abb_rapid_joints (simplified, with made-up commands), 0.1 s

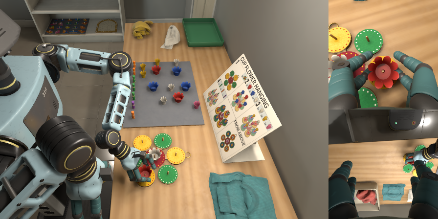R joints 157 66 -120 110 -55 112 134, 352 -301 362, 0 0 -100, 0 100 0, 112, tips 19 -66 131, 19 66 131, -19 66 131, -19 -66 131. L joints 85 5 -106 103 -140 72 2, 457 -111 54, 60 -22 -77, -35 -94 0, 37, tips 19 27 131, 19 -27 131, -19 -27 131, -19 27 131. Torso joints 650. Base. Camera 491 -485 881, 4 65 -76, 100 -2 3
T_ROB_R: MoveAbsJ [156.7,65.8,-119.6,110.2,-54.6,111.8,134.4], v10, fine, tool0;
T_ROB_R: g_MoveTo 111.7;
T_ROB_R: Set_thumb [18.6,-65.9,131.1];
T_ROB_R: Set_index [18.6,65.7,131.2];
T_ROB_R: Set_middle [-18.6,65.7,131.2];
T_ROB_R: Set_ring [-18.6,-65.7,131.2];
T_ROB_L: MoveAbsJ [85.3,4.9,-106.4,102.8,-140.3,71.7,1.9], v10, fine, tool0;
T_ROB_L: g_MoveTo 37.4;
T_ROB_L: Set_thumb [18.6,26.7,130.9];
T_ROB_L: Set_index [18.6,-26.9,130.7];
T_ROB_L: Set_middle [-18.6,-27.0,131.3];
T_ROB_L: Set_ring [-18.6,27.3,131.2];
Set_torso [649.7];
Set_base [0.0,0.0,0.0];

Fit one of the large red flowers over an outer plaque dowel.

T_ROB_L: MoveAbsJ [83.9,4.6,-107.7,101.9,-142.0,70.8,2.6], v80, fine, tool0;
T_ROB_L: g_MoveTo 38.0;
T_ROB_L: Set_thumb [18.6,26.9,130.9];
T_ROB_L: Set_index [18.6,-27.3,130.8];
T_ROB_L: Set_middle [-18.6,-25.8,130.9];
T_ROB_L: Set_ring [-18.6,25.4,130.9];
Set_base [0.0,0.2,0.0];
